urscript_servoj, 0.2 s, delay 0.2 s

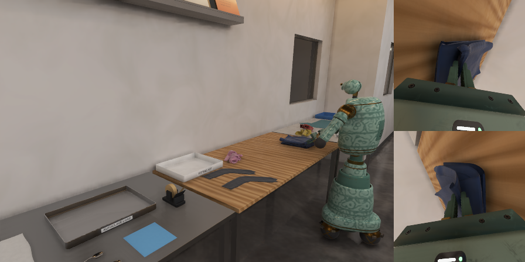R joints 56 32 -102 129 29 -121 50, 402 -97 59, 81 1 -58, -58 0 -81, 10. L joints 33 31 -78 128 14 -112 25, 401 93 57, 81 -1 -59, 59 0 81, 8. Torso joints 323. Base. Camera -496 2497 706, 69 -69 -22, -71 -71 -1
servoj([0.9776, 0.5611, -1.7812, 2.2519, 0.5083, -2.1169, 0.8786]) # right
rq_move(232) # right
servoj([0.5673, 0.5481, -1.3660, 2.2421, 0.2447, -1.9548, 0.4331]) # left
rq_move(236) # left
set_torso([0.323])
set_base([0.000, 0.000, 0.0000])

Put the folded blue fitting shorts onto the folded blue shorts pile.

servoj([0.9611, 0.5616, -1.7822, 2.2599, 0.5013, -2.1331, 0.8848]) # right
rq_move(240) # right
servoj([0.5540, 0.5450, -1.3691, 2.2490, 0.2359, -1.9665, 0.4366]) # left
rq_move(246) # left
set_base([0.000, 0.000, 0.0001])
